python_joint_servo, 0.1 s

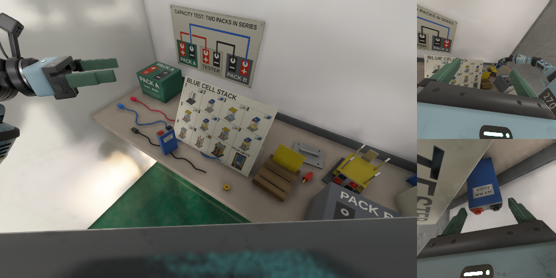R joints 100 85 -124 66 63 -31 65, 372 -828 133, 36 -54 -76, 84 55 1, 93. L joints 43 46 -10 113 -66 58 -23, 456 192 455, 32 -94 -7, -92 -33 23, 110. Torso joints 513. Base. Camera 96 -3 635, 66 -2 -76, -4 -100 0
right.servo_j([1.740, 1.489, -2.172, 1.150, 1.097, -0.548, 1.129])
right.gripper.move(0.093)
left.servo_j([0.759, 0.811, -0.173, 1.970, -1.157, 1.005, -0.398])
left.gripper.move(0.110)
torso.move(0.513)
base.move(0.000, 0.000, 0.000)

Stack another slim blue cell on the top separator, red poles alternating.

right.servo_j([1.736, 1.485, -2.174, 1.145, 1.101, -0.543, 1.129])
